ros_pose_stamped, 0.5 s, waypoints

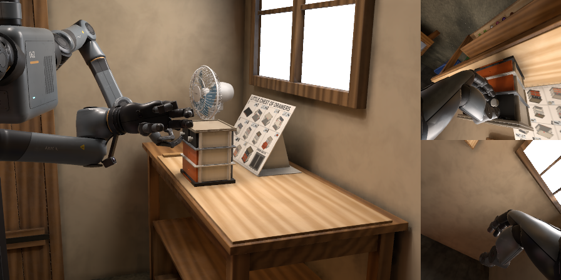R 518 -356 1098, 52 -84 12, 83 53 15, 50, tips 17 14 124, 27 80 125, 6 80 125, -13 40 67. L 476 394 924, 95 33 0, -17 48 86, 25, tips 17 -26 124, 25 -67 124, 6 -67 125, -13 -40 67. Base. Camera 590 -1274 1262, 1 98 -21, 100 0 1
right_pose: {position: {x: 0.5177, y: -0.3565, z: 1.0979}, orientation: {x: 0.365, y: 0.553, z: -0.315, w: 0.679}}
right_gripper: {position: 0.0498}
right_thumb: {thumb_x: 0.0170, thumb_y: 0.0137, thumb_z: 0.1236}
right_index: {index_x: 0.0265, index_y: 0.0798, index_z: 0.1249}
right_middle: {middle_x: 0.0056, middle_y: 0.0800, middle_z: 0.1246}
right_ring: {ring_x: -0.0131, ring_y: 0.0402, ring_z: 0.0670}
left_pose: {position: {x: 0.4758, y: 0.3937, z: 0.9242}, orientation: {x: 0.242, y: 0.663, z: 0.447, w: 0.550}}
left_gripper: {position: 0.0246}
left_thumb: {thumb_x: 0.0170, thumb_y: -0.0261, thumb_z: 0.1239}
left_index: {index_x: 0.0253, index_y: -0.0669, index_z: 0.1245}
left_middle: {middle_x: 0.0056, middle_y: -0.0674, middle_z: 0.1245}
left_ring: {ring_x: -0.0131, ring_y: -0.0403, ring_z: 0.0666}
base: {forward: 0.0000, left: 0.0000, turn_left: 0.000}

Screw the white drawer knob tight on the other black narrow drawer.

right_pose: {position: {x: 0.5178, y: -0.3565, z: 1.0978}, orientation: {x: 0.365, y: 0.553, z: -0.315, w: 0.679}}
right_gripper: {position: 0.0500}
right_thumb: {thumb_x: 0.0171, thumb_y: 0.0136, thumb_z: 0.1236}
right_index: {index_x: 0.0266, index_y: 0.0795, index_z: 0.1249}
right_middle: {middle_x: 0.0056, middle_y: 0.0804, middle_z: 0.1246}
right_ring: {ring_x: -0.0131, ring_y: 0.0402, ring_z: 0.0671}
left_pose: {position: {x: 0.4766, y: 0.3932, z: 0.9210}, orientation: {x: -0.030, y: 0.705, z: 0.197, w: 0.680}}
left_thumb: {thumb_x: 0.0170, thumb_y: -0.0262, thumb_z: 0.1239}
left_index: {index_x: 0.0250, index_y: -0.0670, index_z: 0.1245}
left_middle: {middle_x: 0.0056, middle_y: -0.0679, middle_z: 0.1247}
left_ring: {ring_x: -0.0131, ring_y: -0.0403, ring_z: 0.0667}
base: {forward: -0.0002, left: 0.0000, turn_left: 0.000}
